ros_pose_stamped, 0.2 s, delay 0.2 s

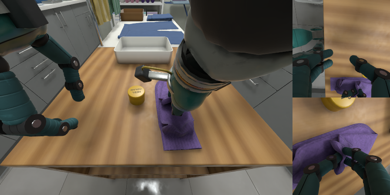R 358 -76 37, 47 -10 -88, 87 -15 48, 0, tips 0 -5 145, 12 10 146, -12 10 147. L 277 118 110, 1 -1 -100, 100 3 1, 33, tips 0 26 146, 12 -24 147, -12 -25 147. Base. Head 0 48. Camera 187 0 230, 67 0 -74, 0 -100 0
right_pose: {position: {x: 0.3576, y: -0.0765, z: 0.0370}, orientation: {x: 0.742, y: 0.623, z: 0.150, w: 0.196}}
right_gripper: {position: 0.0000}
right_thumb: {thumb_x: 0.0000, thumb_y: -0.0054, thumb_z: 0.1454}
right_index: {index_x: 0.0115, index_y: 0.0097, index_z: 0.1463}
right_middle: {middle_x: -0.0115, middle_y: 0.0099, middle_z: 0.1473}
left_pose: {position: {x: 0.2766, y: 0.1185, z: 0.1102}, orientation: {x: 0.698, y: 0.716, z: 0.002, w: 0.007}}
left_gripper: {position: 0.0332}
left_thumb: {thumb_x: 0.0000, thumb_y: 0.0257, thumb_z: 0.1455}
left_index: {index_x: 0.0115, index_y: -0.0245, index_z: 0.1470}
left_middle: {middle_x: -0.0115, middle_y: -0.0247, middle_z: 0.1466}
base: {forward: 0.0000, left: 0.0000, turn_left: 0.000}
head: {pan: 0.000, tilt: 0.839}

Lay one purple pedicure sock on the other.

right_pose: {position: {x: 0.3572, y: -0.0772, z: 0.0356}, orientation: {x: 0.742, y: 0.623, z: 0.150, w: 0.196}}
right_thumb: {thumb_x: 0.0000, thumb_y: 0.0095, thumb_z: 0.1378}
right_index: {index_x: 0.0115, index_y: -0.0012, index_z: 0.1421}
right_middle: {middle_x: -0.0115, middle_y: -0.0044, middle_z: 0.1412}
left_pose: {position: {x: 0.2765, y: 0.1183, z: 0.1099}, orientation: {x: 0.698, y: 0.716, z: 0.001, w: 0.006}}
left_gripper: {position: 0.0335}
left_thumb: {thumb_x: 0.0000, thumb_y: 0.0258, thumb_z: 0.1455}
left_index: {index_x: 0.0115, index_y: -0.0246, index_z: 0.1469}
left_middle: {middle_x: -0.0115, middle_y: -0.0257, middle_z: 0.1468}
